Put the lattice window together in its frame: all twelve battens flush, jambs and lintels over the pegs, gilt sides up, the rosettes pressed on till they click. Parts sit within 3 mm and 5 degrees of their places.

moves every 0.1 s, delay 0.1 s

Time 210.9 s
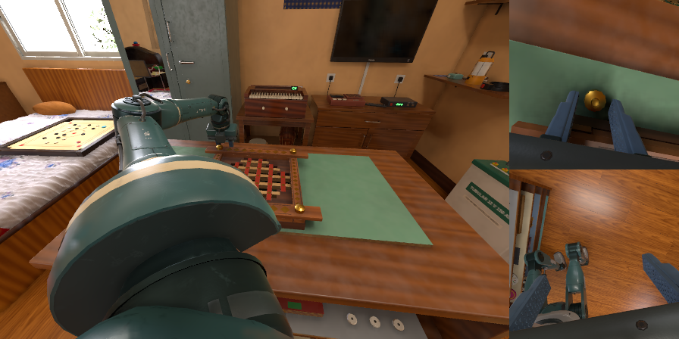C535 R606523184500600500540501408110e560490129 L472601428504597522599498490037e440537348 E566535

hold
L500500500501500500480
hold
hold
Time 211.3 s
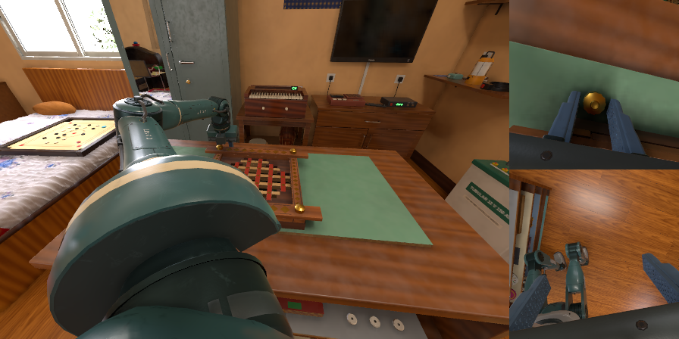C534 R606523184500600500540501408110e560490129 L472602428504597523599498490029e440537348 E566535

hold
hold
hold
L500485500499500500490
L500470500
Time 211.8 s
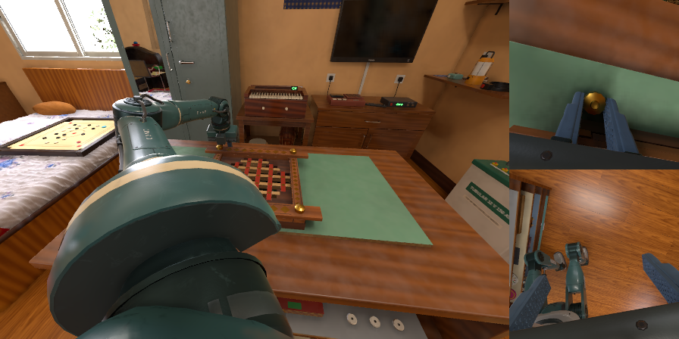C534 R606523184500600500540500408110e560490129 L472601428504597523599498490025e440537348 E566535

L499458500
L499455497500499500500
L497460483500491500500
L495470467500482500500
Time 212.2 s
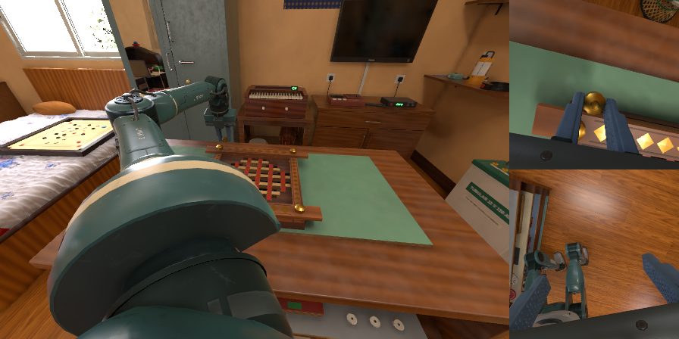C535 R606523184500600500540500408110e560490129 L471584427504597523600498491024e439535347 E566535

L492482452500474500500e469488473
L491494443499469500500e468490469
L491500438499467500500e471490468
L491502437499467500500e475489468
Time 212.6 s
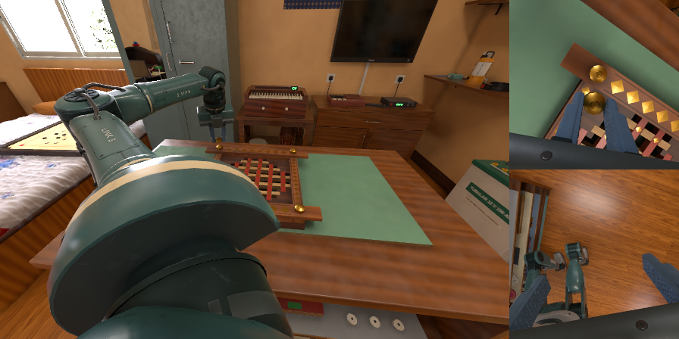C534 R606524184500600500540500408110e560490129 L468578407494597523595499530024e427531337 E566535

L491502436499466500500e478489468
L491501436499466499500e481491469
L491501436498466499500e483492469
L491501435498466499500e485492468
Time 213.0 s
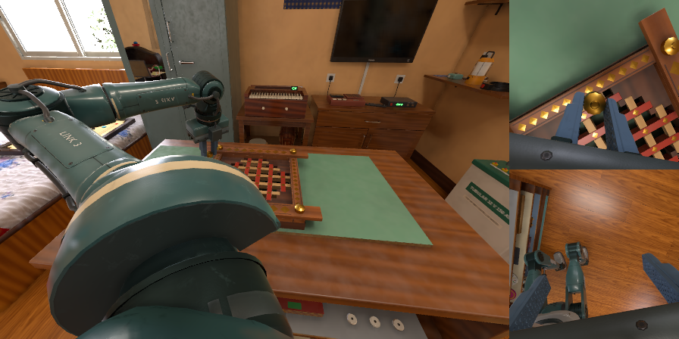C534 R606524184500600500540500408110e560490129 L463578380484597518570499571024e417526323 E566535

L491501436499466500500e487493468
L492502438499467500500e488495468
L493505445498471500500
L494509454498476500500
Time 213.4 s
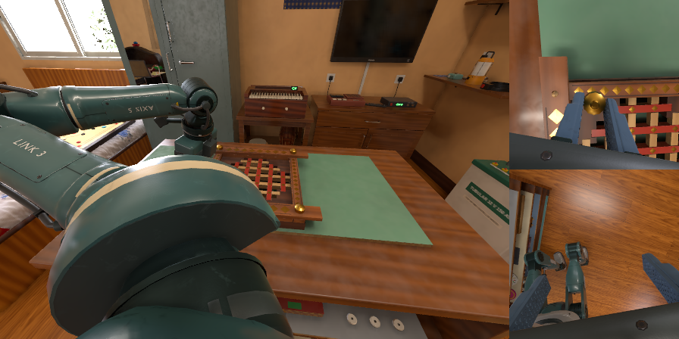C534 R606523184500600500540500408110e560490129 L460578354477597508530499595024e411523309 E566535

L497516470499485499500
L499520485499492499500e497506494
L500514495e498506500
hold
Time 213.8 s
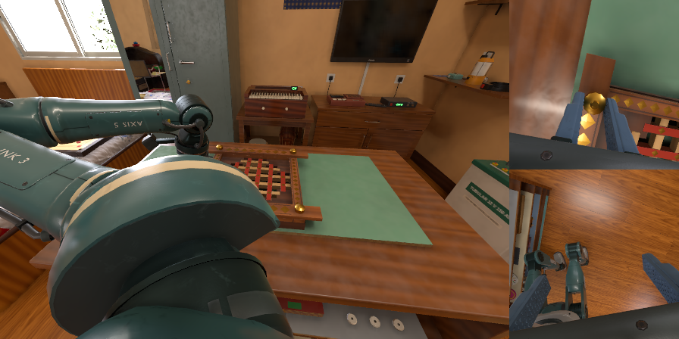C534 R606523184500600500540500408110e560490129 L458584344476597503511500599024e409523302 E566535

L500500499
hold
L500500500
L500502501
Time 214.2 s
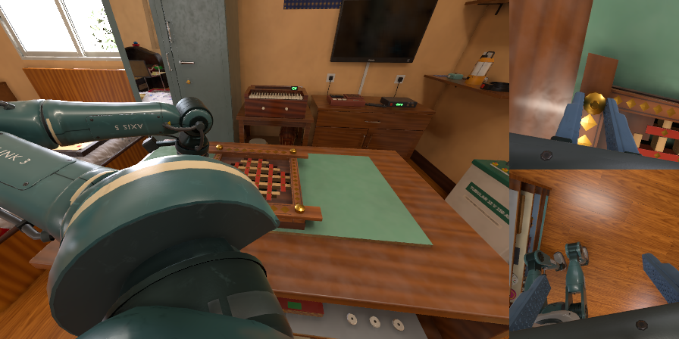C534 R606524184500600500540500408110e560490129 L458585343477597503511500599024e408524302 E566535

L500504501
L500505501
L500505500
L500505500
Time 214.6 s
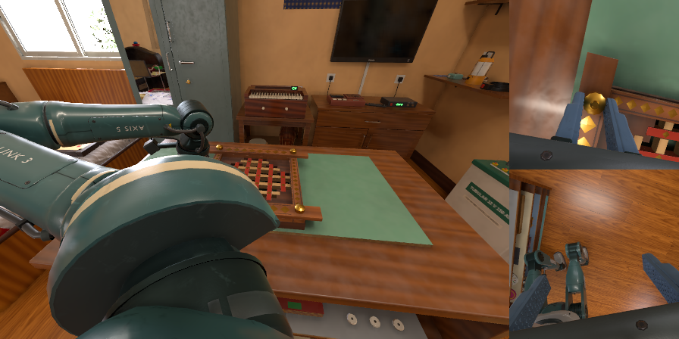C534 R606524184500600500540501408110e560490129 L458587344477597502511500599024e409524302 E566535

L500505500
L500505500
L500506500
L500506500
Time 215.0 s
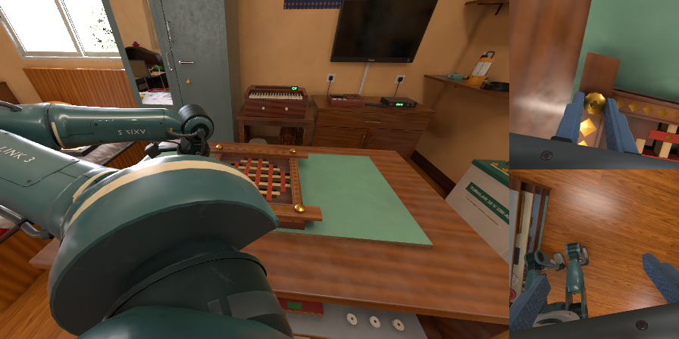C534 R606524184500600500540501408110e560490129 L458589344477597502511500599024e409524303 E566535

L500505500
hold
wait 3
L500501500
L500499500
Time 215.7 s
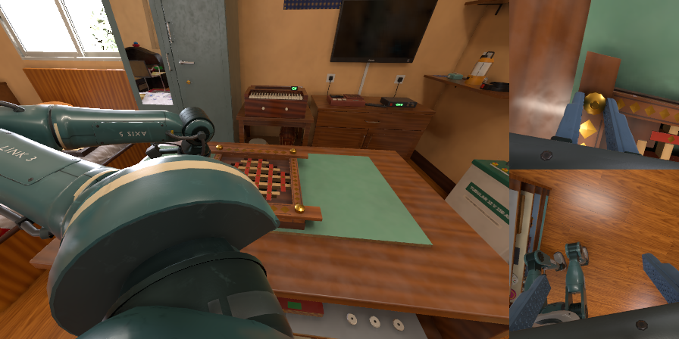C534 R606524184500600501540501408110e560490129 L458590344476597503511500599024e409524303 E566535

L500497500500500500500
hold
hold
hold
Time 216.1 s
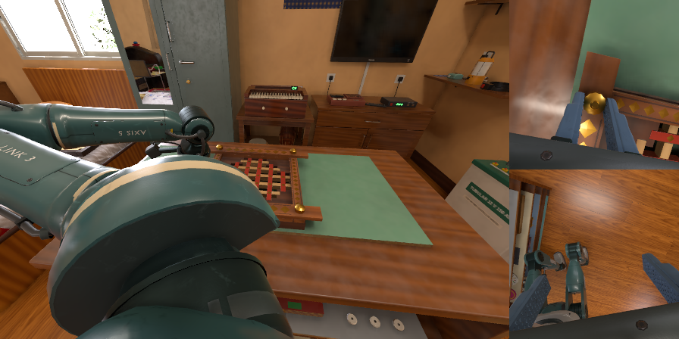C534 R606523184500600500540501408110e560490129 L458589344476597503511500599024e409524303 E566535

L500500500
hold
L500502500
L500504500
L500505500
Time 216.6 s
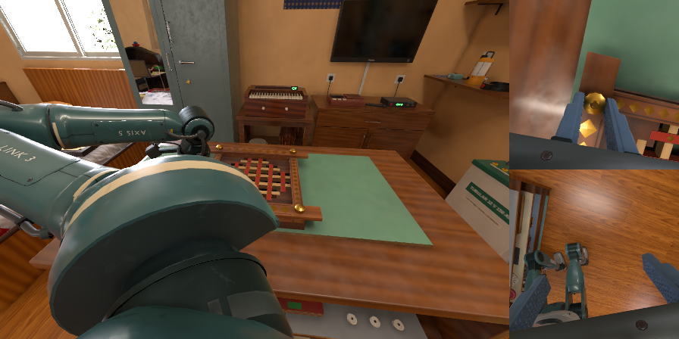C534 R606524184500600500540500408110e560490129 L458589344476597503511500599024e409524303 E566535

L500505500
hold
hold
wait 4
L500502500
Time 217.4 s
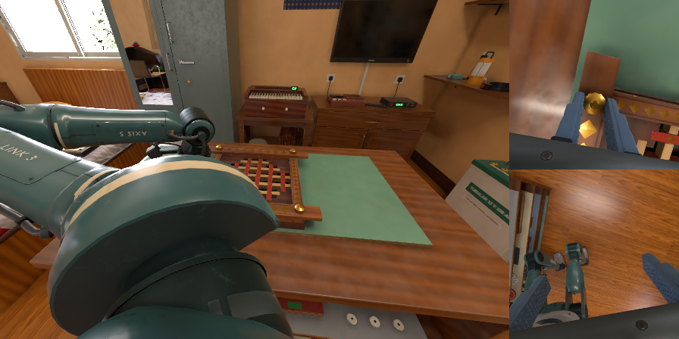C534 R606524184500600501540501408110e560490130 L458590344476597503511500599024e409524303 E566535

L500500500
L500498500
L500497500
hold
